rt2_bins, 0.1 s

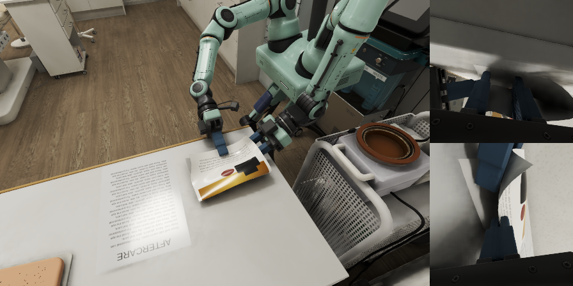R 409 362 801, 0 94 -34, 3 34 94, 2. L 340 390 799, 83 3 -56, -3 100 0, 34. Camera 553 759 1308, -20 -64 -74, -95 33 -3

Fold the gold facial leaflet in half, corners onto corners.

0 128 128 128 128 128 128 255 128 128 128 128 128 128 163
